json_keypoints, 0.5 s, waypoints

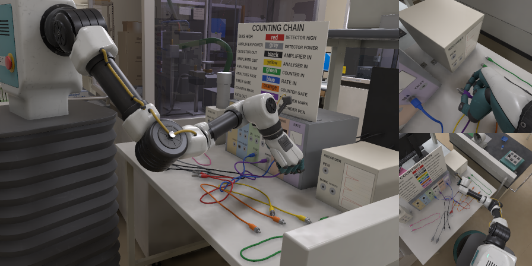R 477 -507 895, 44 30 -85, 2 -95 -32, 2, tips 18 34 106, 19 58 108, 7 45 62, -10 43 56, -22 42 51. Base. Camera -395 -961 1266, 70 66 -27, 69 -72 3
{"arm": {"points": [424.8, -542.8, 997.2, 476.9, -496.7, 898.9, 477.4, -517.4, 891.8], "thumb": [18.0, 34.4, 106.3], "index": [18.5, 57.6, 108.3], "middle": [6.7, 44.9, 62.0], "ring": [-9.9, 43.4, 55.7], "little": [-22.0, 41.8, 50.7]}, "base": [0.0, 0.0, 0.000]}

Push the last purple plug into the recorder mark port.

{"arm": {"points": [429.8, -599.3, 936.8, 504.4, -567.2, 847.9, 499.4, -584.7, 839.6], "thumb": [19.0, 46.9, 99.8], "index": [20.6, 45.9, 100.7], "middle": [6.7, 44.9, 63.0], "ring": [-10.0, 43.6, 55.5], "little": [-21.7, 41.8, 50.7]}, "base": [-0.1, 0.2, 0.000]}
